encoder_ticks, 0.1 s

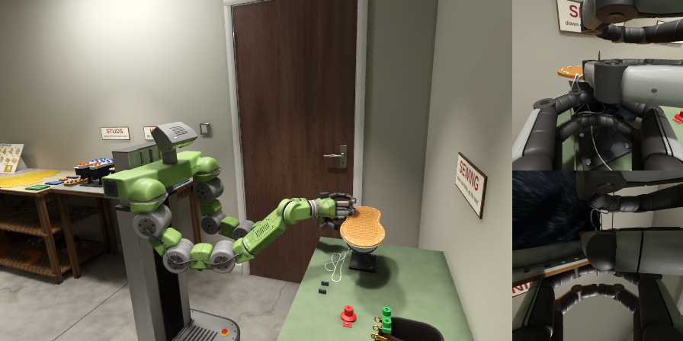R joints -19 31 45 56 41 -53 -96, 766 117 1024, 80 60 0, -60 80 0, 0, tips 18 -7 131, 18 6 131, -18 7 131, -18 -7 131. L joints 0 5 61 61 43 -49 79, 767 112 950, 94 -34 0, -34 -94 -1, 0, tips 18 7 130, 18 -6 130, -18 -6 131, -18 6 131. Torso joints 411. Base. Camera 890 -1037 1444, -40 89 -24, 92 40 -5
1837,2403,2561,2682,2512,1451,959,0,18,-7,131,18,6,131,-18,7,131,-18,-7,131,2047,2108,2743,2744,2538,1496,2943,0,18,7,130,18,-6,130,-18,-6,131,-18,6,131,411,0,0,2048

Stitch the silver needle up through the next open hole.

1838,2399,2563,2685,2512,1449,960,0,18,-6,129,18,0,127,-18,1,127,-18,-1,127,2047,2108,2743,2743,2537,1496,2943,0,18,5,128,18,-2,128,-18,0,128,-18,0,128,411,0,0,2048
